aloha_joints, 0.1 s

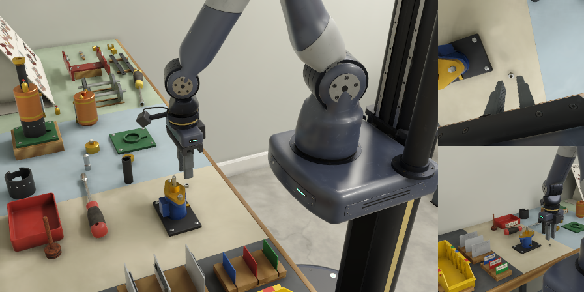R joints 16 34 115 0 31 -16, 374 -89 910, 0 0 -100, 0 -100 0, 22. Torso joints 563. Base. Camera 667 758 1519, -35 -78 -52, -91 40 0
[0.279, 0.594, 2.005, 0.003, 0.548, -0.278, 0.20, 0.563, 0.000, 0.000, 0.000]

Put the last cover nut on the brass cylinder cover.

[0.281, 0.598, 2.004, 0.002, 0.545, -0.280, 0.20, 0.563, 0.000, 0.000, 0.000]
